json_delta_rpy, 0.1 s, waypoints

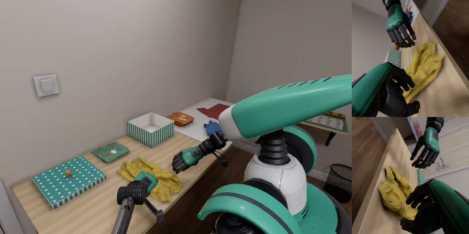R 444 -84 65, 51 12 -85, 19 95 24, 28, tips 15 25 124, 21 68 126, 4 69 126, -13 69 121, -28 70 109. L 467 124 74, 49 -14 -86, -10 97 -21, 28, tips 15 -25 124, 21 -68 125, 4 -69 125, -13 -68 122, -28 -71 109. Base. Camera 52 498 648, 55 -73 -41, -79 -61 5

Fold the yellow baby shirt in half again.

{"right": {"position": {"x": 2.7, "y": -12.2, "z": -0.6}, "rotation": {"roll": -2.6, "pitch": -5.1, "yaw": 12.0}, "grip": 0.31, "thumb": {"thumb_x": -0.3, "thumb_y": -0.6, "thumb_z": 0.0}, "index": {"index_x": 0.0, "index_y": 0.6, "index_z": -0.7}, "middle": {"middle_x": 0.0, "middle_y": -0.1, "middle_z": 0.0}, "ring": {"ring_x": 0.2, "ring_y": 0.0, "ring_z": 1.0}, "little": {"little_x": 0.1, "little_y": -0.1, "little_z": -0.1}}, "left": {"position": {"x": -17.8, "y": -17.4, "z": -6.8}, "rotation": {"roll": 0.0, "pitch": -6.1, "yaw": -6.9}, "thumb": {"thumb_x": 0.1, "thumb_y": 0.0, "thumb_z": 0.0}, "index": {"index_x": 0.0, "index_y": 0.3, "index_z": -0.3}, "middle": {"middle_x": 0.3, "middle_y": -0.3, "middle_z": -0.1}, "ring": {"ring_x": 0.0, "ring_y": 0.9, "ring_z": 0.0}, "little": {"little_x": 0.1, "little_y": 0.8, "little_z": 0.0}}, "base": {"forward": 0.2, "left": 0.5, "turn_left": 0.0}}
